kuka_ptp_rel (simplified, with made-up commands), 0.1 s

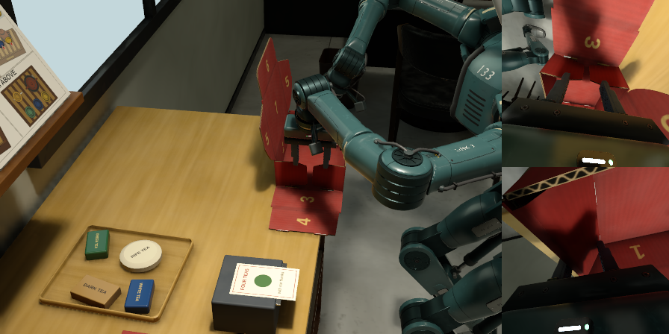R joints 107 28 -113 110 -109 68 -93, 499 -85 842, 46 0 -89, 0 100 0, 43. L joints 95 43 -90 101 -78 80 -32, 464 128 882, 1 -26 -97, 100 0 1, 56. Torso joints 267. Base. Camera 357 1251 1644, 18 -80 -57, -98 -20 -3

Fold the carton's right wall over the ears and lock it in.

R: PTP_REL {A1 -0.09, A2 0.22, A3 -0.02, A4 -0.40, A5 0.10, A6 -0.22, A7 -0.59}
R: GRIP(14.9)
L: GRIP(58.1)
